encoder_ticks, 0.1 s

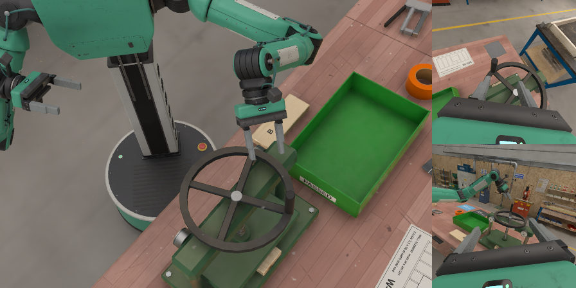R joints 37 23 -12 138 -104 68 -21, 459 -56 512, 34 94 -7, 88 -29 36, 110. L joints 66 58 -33 104 57 -92 -141, 672 429 482, 70 5 -71, 16 -98 8, 60. Torso joints 859. Camera 1297 342 1530, -53 -2 -84, 9 99 -8
2474,2311,1917,3613,867,2823,1806,110,2804,2708,1671,3234,2697,1002,445,60,859

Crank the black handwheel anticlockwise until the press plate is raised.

2475,2310,1917,3614,867,2823,1806,110,2789,2684,1638,3168,2649,1037,429,60,859
